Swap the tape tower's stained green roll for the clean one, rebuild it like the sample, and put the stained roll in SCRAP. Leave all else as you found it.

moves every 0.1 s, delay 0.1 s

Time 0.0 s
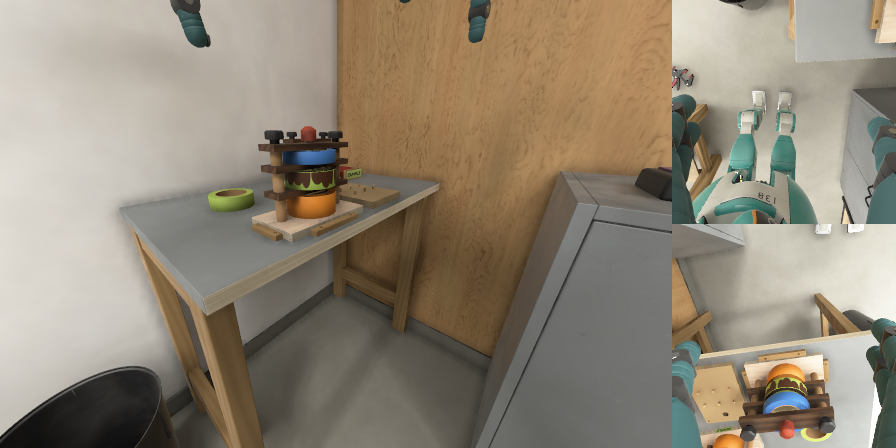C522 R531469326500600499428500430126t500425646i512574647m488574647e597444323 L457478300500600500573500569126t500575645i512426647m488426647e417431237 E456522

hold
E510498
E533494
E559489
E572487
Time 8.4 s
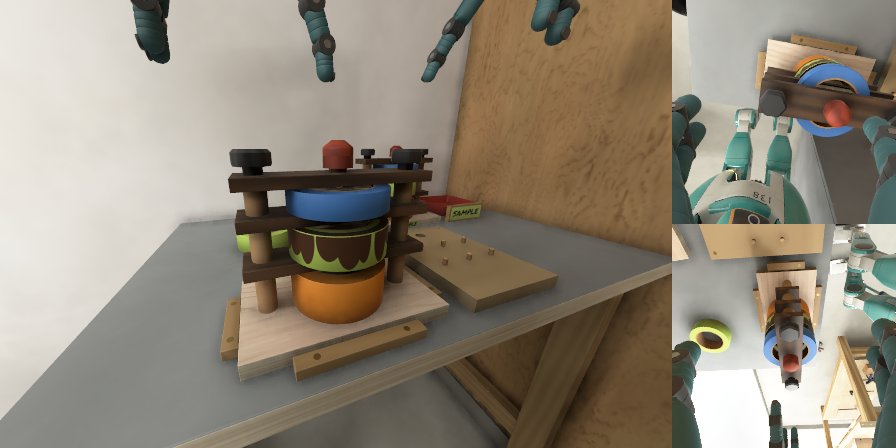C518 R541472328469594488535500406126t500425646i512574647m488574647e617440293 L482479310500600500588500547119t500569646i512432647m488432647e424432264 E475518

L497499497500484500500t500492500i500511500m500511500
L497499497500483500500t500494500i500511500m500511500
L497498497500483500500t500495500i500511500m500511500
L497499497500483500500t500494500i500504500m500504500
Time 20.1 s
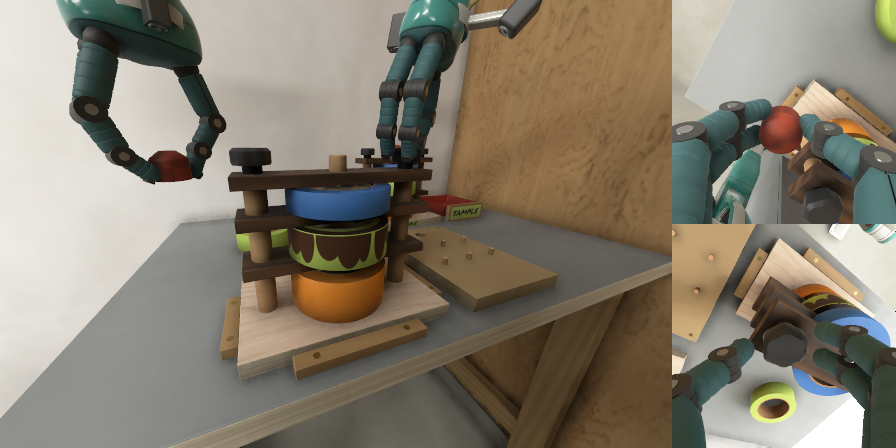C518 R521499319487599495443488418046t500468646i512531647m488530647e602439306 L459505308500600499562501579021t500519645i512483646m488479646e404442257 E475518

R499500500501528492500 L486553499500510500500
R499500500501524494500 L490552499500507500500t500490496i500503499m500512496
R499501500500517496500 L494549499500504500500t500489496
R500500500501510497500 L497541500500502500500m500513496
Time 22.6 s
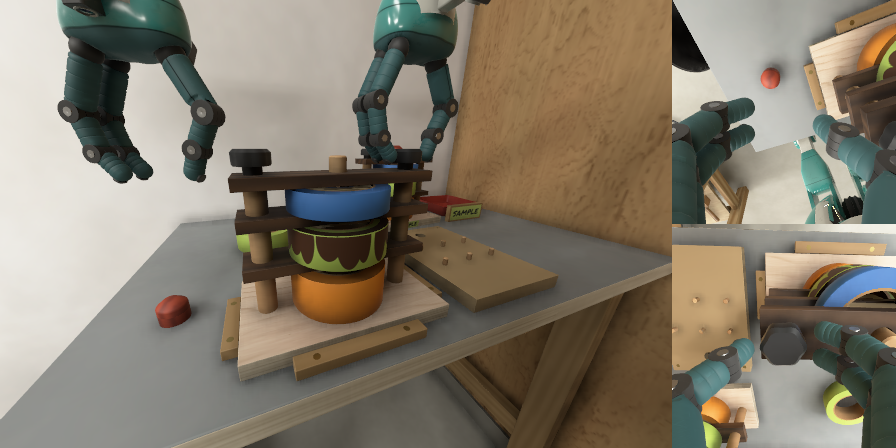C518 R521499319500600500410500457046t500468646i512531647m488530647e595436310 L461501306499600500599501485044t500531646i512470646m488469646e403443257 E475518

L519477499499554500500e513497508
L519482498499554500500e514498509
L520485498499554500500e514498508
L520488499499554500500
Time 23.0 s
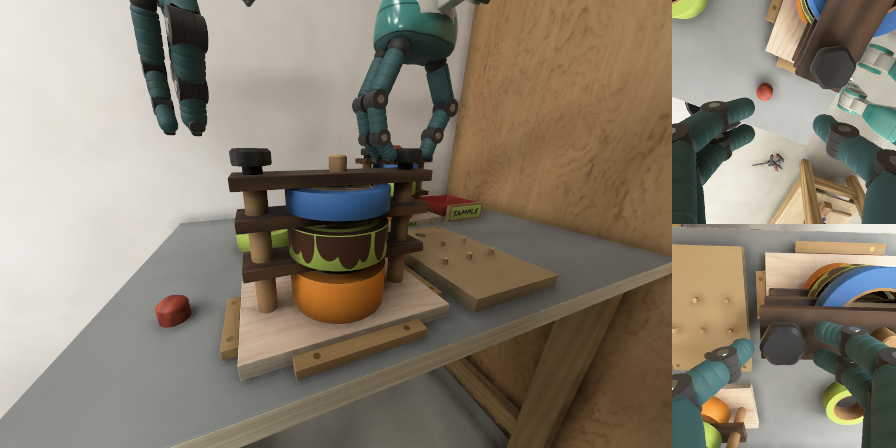C518 R520499319500600500410500457046t500468646i512531647m488530647e595436310 L469491305499600500556500417044t500531646i512470646m488469646e409441260 E475518

L519490499500554499500
L519498498499554499500
L518505498500552500500
L515517499500541500500
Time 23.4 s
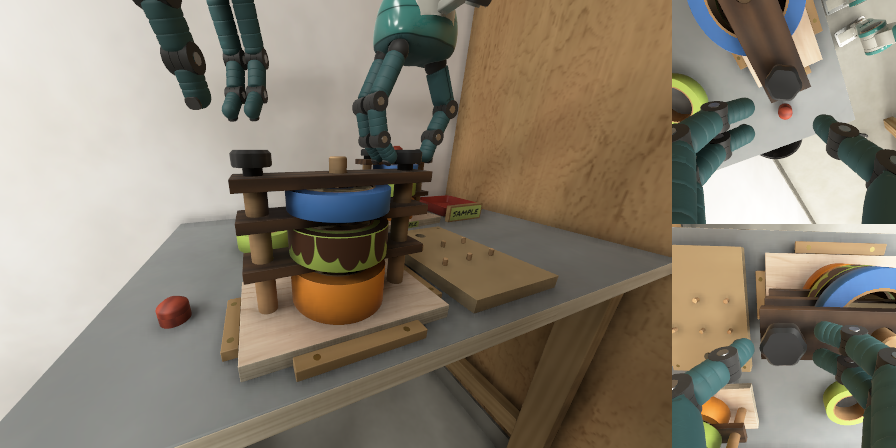C518 R521499319500600500410500457046t500468646i512531647m488530647e595437310 L478489304500600499478499402045t500531646i512470646m488469646e415443264 E475518

L511526499500530500500
L505525500500517500500
L501516500500506500500
L500508500
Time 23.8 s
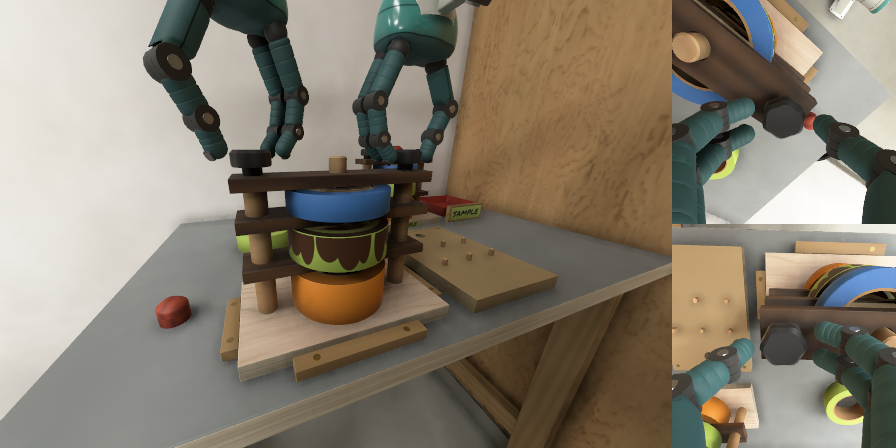C518 R521499319500600500410500457046t500468646i512531647m488530647e595437310 L482498304499600500443499418044t500531646i512470646m488469646e418449267 E475518

hold
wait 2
R501501499t500509500i500491500m500491500 L500499499t500491500i500508500m500508500
R502501499500499500500t500513500i500488500m500488500 L500499499500499500500t500488500i500512500m500512500
Rt500513500i500487500m500488500 L500499500500498500500t500488500i500512500m500512500
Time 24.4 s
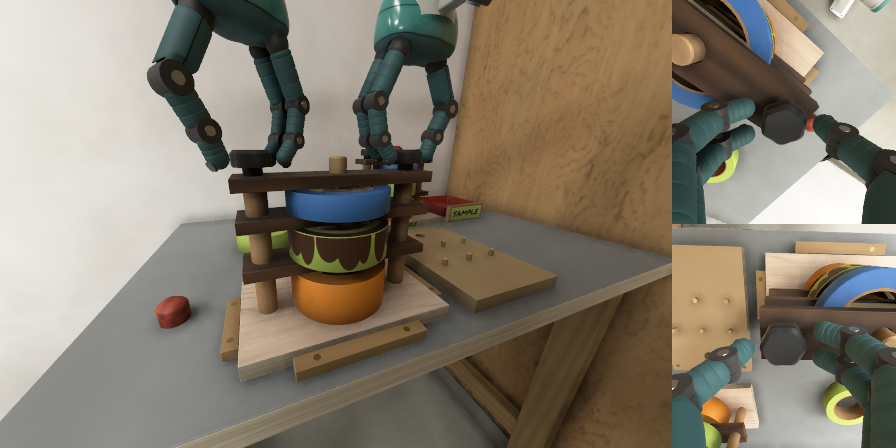C518 R521499318500600500410500457038t500472646i512527647m488527647e595437310 L482499304499600500443499418037t500527646i512473646m488473646e417450267 E475518

R500500500500499500500t500509500i500491500m500491500 L500500500499498500500t500489500i500512500m500512500
R499500500500498500500t500509496i500494497m500494497 L500500500500498500500t500493497i500503498m500504498e499497499
Rt500523489i500484493m500483493 L500500500500498500500t500479490i500513494m500513494e499496499
R500500500500498500500t500535480i500475488m500474488 Lt500467481i500523489m500523489
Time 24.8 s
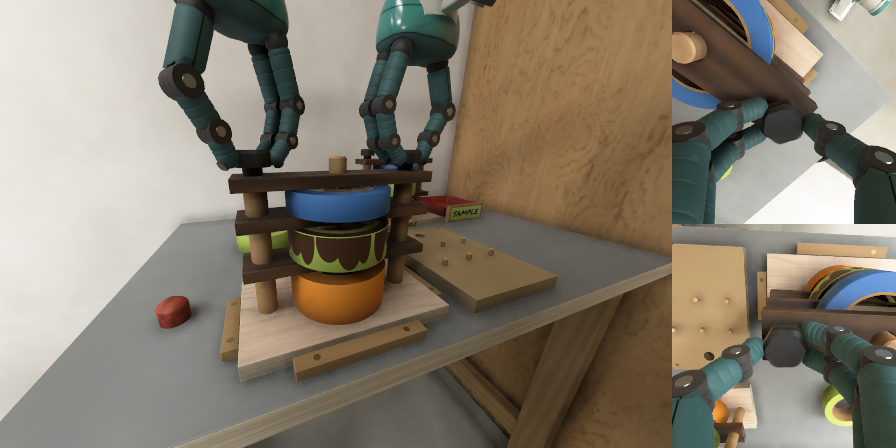C518 R521499319500600500411500455027t500477647i512521648m488521648e595437310 L482499304499600499445499416026t500522647i512480647m488479648e417450267 E475518

R500499500500498500500t500534480m500474488 L500499501500498500500t500466480i500526488m500526488
R499499499500496500500t500535480i500473488m500472487 L500499501501496500500t500465480i500527488m500527488
R499498499500491500500 L500499501501491500500t500466481
R499498499500472500500t500534481 L501499501501472500500
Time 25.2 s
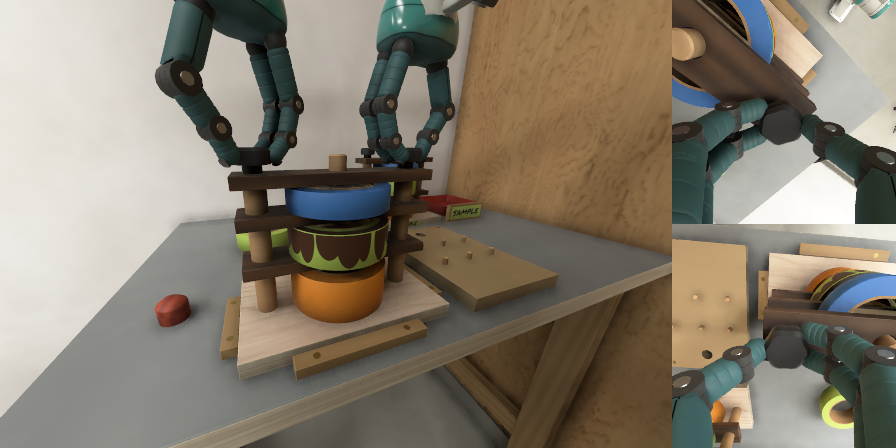C518 R521499319501600500412500452023t500480645i512520646m488520646e595437310 L482499304499600499449499414023t500520645i512480646m488480646e417449267 E475518

R499498499500453500500e498501501 L501499501501452500500
R499498499499443500500 L501499501501443500500
R499498499499441500500 L501499501501441500500
R499498499500442500500 L500499501501441500500
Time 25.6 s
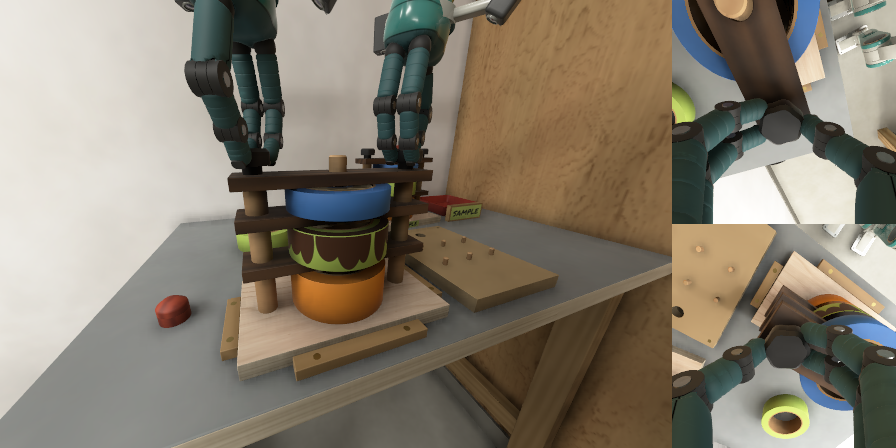C518 R521500319501600499455500410023t500480645i512520646m488520646e595438310 L482499304499600499507499400023t500520645i512480646m488480646e418447266 E475518

R499498499500442500500e499501501 L500499501501442500500e502489498
R499498499500441500500 L500499501501442500500
R499498499500442500500 L500499501501442500500
R500498499500442500500 L500499501500442500500
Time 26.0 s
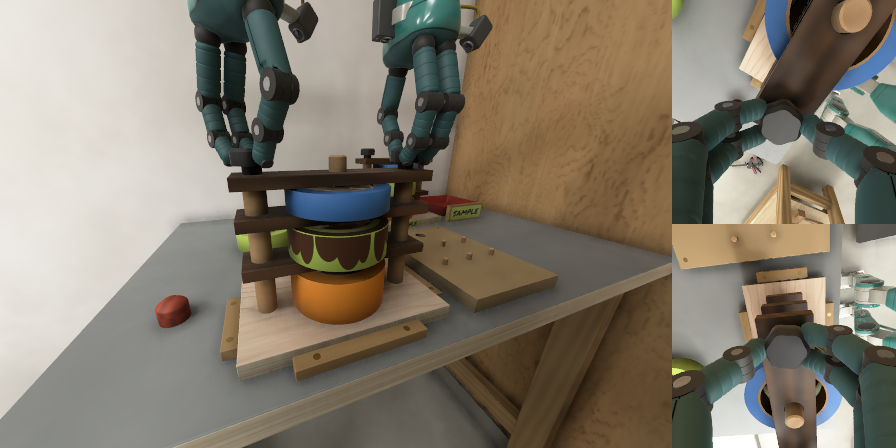C518 R521500319501600499541499409023t500480645i512520646m488520646e595440311 L482499304500600499581500441023t500520645i512480646m488480646e418443266 E475518

R500498499500442500500e500502500 L499498501500442500500e502489497
R500498499500442500500 L499498501501442501500
R500498499500442500500 L499499500501442501500
R500498499500443500500 L499499500500442501500e502486495
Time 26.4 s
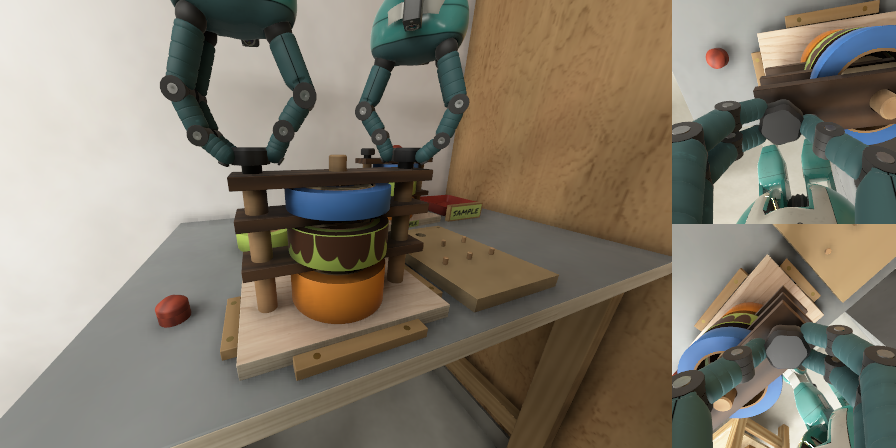C518 R520499318501600500596499473023t500480645i512520646m488520646e595441312 L482499304500600499597500525023t500520645i512480646m488480646e419439265 E475518

R501498500500442500500 L499498500500442500500
R501498500500442500500e500502500 L500498499500442500500
R501498499500443499500 L500498499500442501500
R501498499500442499500 L499498499500442501500
